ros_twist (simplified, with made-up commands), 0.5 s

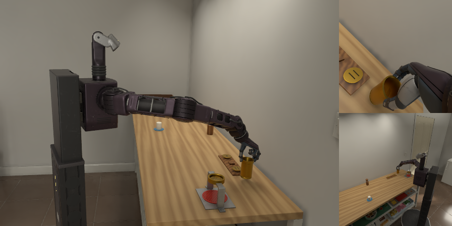R 615 -425 113, -1 0 -100, 96 -28 -1, 50, tips 13 7 105, 20 70 105, 5 69 105, -8 34 48, -18 34 43. Base. Camera -301 -1295 627, 48 84 -25, 87 -48 4

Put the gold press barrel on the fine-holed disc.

twist: {linear: {x: 0.001, y: 0.002, z: 0.022}, angular: {x: 0.00, y: -0.01, z: 0.17}}
gripper: {position: 0.036}
thumb: {thumb_x: 0.000, thumb_y: 0.000, thumb_z: 0.000}
index: {index_x: 0.000, index_y: 0.000, index_z: 0.000}
middle: {middle_x: 0.000, middle_y: 0.000, middle_z: 0.000}
ring: {ring_x: -0.002, ring_y: 0.001, ring_z: -0.002}
little: {little_x: -0.001, little_y: 0.003, little_z: -0.003}
cmd_vel: {linear: {x: 0.000, y: 0.000}, angular: {z: 0.000}}
